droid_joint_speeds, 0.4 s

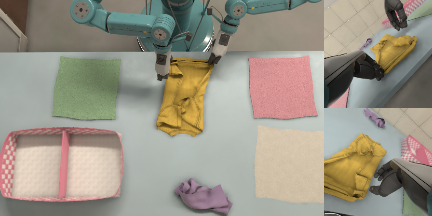R joints 74 23 -73 107 44 -99 90, 488 -54 851, -22 13 -97, 94 -23 -25, 28, tips 15 25 124, 21 68 126, 4 68 125. L joints 53 52 -80 135 4 -68 80, 431 127 802, 18 -16 -97, -96 19 -21, 0, tips 16 -44 125, 23 -55 127, 5 -39 121. Torso joints 241. Base. Camera 932 -64 2042, -23 -1 -97, -1 100 0

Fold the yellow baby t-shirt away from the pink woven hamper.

[-0.09, -0.16, 0.05, -0.27, 0.02, -0.09, 0.26, 0.71, 0.000, 0.000, 0.000, 0.000, 0.000, 0.000, 0.000, 0.000, 0.000, 0.00, 0.00, 0.00, 0.00, 0.00, 0.00, 0.00, 1.00, 0.000, 0.000, 0.000, 0.000, 0.000, 0.000, 0.000, 0.000, 0.000, 0.000, 0.000, 0.000, 0.000]
